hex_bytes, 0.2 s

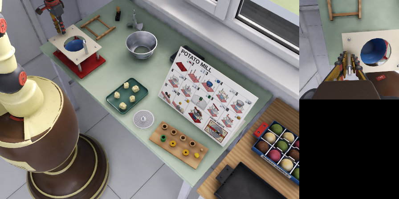R -478 1102 1142, 0 100 -3, 70 -2 -71, 14. Base. Camera 1254, 0 85 53, 100 0 0

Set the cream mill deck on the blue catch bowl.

7FC803832800800800F03800800800
